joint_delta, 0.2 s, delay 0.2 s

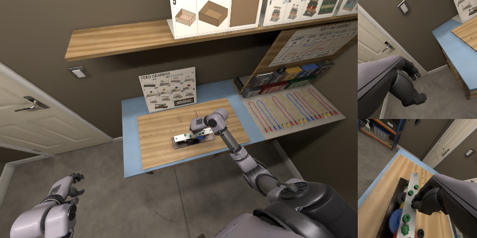R joints -1 21 112 51 -85 -48, 420 -270 131, 0 0 -100, 50 87 0, 0, tips 15 45 123, 21 51 126, 5 46 123, -12 43 55, -28 40 50. L joints -9 36 122 26 -72 19, 441 389 206, 0 0 -100, -100 0 0, 44, tips 15 -18 124, 23 -76 126, 5 -76 125, -13 -76 122, -34 -77 109. Torso joints 796. Base. Head -29 62. Camera 216 -32 871, 41 -23 -88, -49 -87 0

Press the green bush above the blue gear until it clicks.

R448593542572552531500t503519491i499487494m500494496r500500502l500499502 L501501500501500501501t500501500i500500500r500500500l500500500 B500500500 E500499
